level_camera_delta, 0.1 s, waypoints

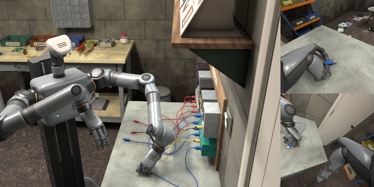R -210 761 1082, 0 100 0, 63 0 -78, 96, tips 17 -13 122, 29 106 123, 6 107 125, -18 107 121. L -18 1002 1152, -29 91 30, 47 -14 87, 1, tips 17 -34 107, 25 -58 109, 6 -44 66, -13 -41 58. Base. Camera 1002, -1 45 89, 100 3 0

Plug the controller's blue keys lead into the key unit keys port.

R500500500 L504459504500500500501t502491496i499509494m500499498r500500500 B500500500
